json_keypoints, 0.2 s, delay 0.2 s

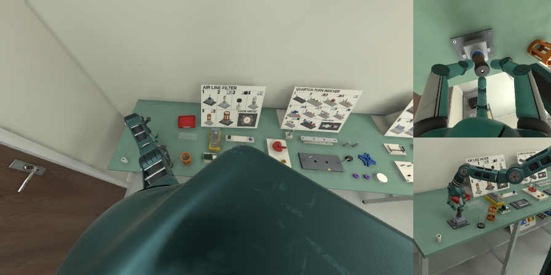R 579 -169 964, -24 4 -97, -96 16 24, 38, tips 0 -28 153, 24 14 152, -23 13 153. Base. Camera 69 -54 1718, 29 -40 -87, -81 -59 0
{"arm": {"points": [607.1, -173.4, 1080.2, 606.4, -173.8, 956.8, 551.0, -164.4, 970.7], "thumb": [0.0, -27.7, 152.7], "index": [23.7, 13.7, 152.4], "middle": [-23.1, 13.3, 152.6]}, "base": [0.0, 0.0, 0.000]}

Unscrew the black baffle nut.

{"arm": {"points": [607.3, -173.4, 1079.1, 601.6, -172.9, 956.9, 555.8, -165.4, 968.4], "thumb": [0.0, -21.7, 152.7], "index": [19.7, 11.7, 152.4], "middle": [-18.1, 10.3, 152.6]}}
